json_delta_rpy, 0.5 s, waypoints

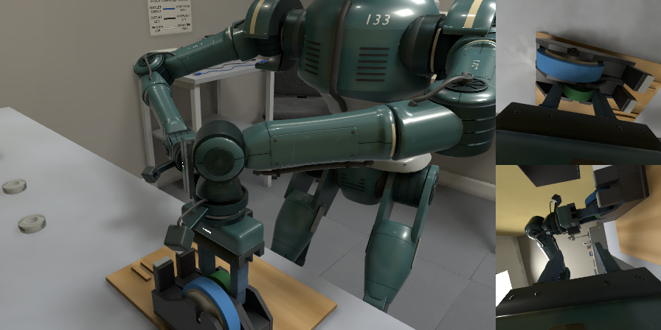R 459 -55 156, 49 87 1, 0 1 -100, 60. L 565 51 74, 0 0 -100, -11 -99 0, 49. Base. Camera 902 349 466, -73 -55 -41, -60 80 0

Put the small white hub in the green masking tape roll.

{"right": {"position": {"x": 0.1, "y": 0.0, "z": -0.1}, "rotation": {"roll": 0.0, "pitch": 0.4, "yaw": -0.4}}, "left": {"position": {"x": 0.0, "y": 0.1, "z": -0.7}, "rotation": {"roll": 0.0, "pitch": 0.0, "yaw": -0.5}, "grip": 0.55}, "base": {"forward": -0.1, "left": -0.2, "turn_left": 0.0}}
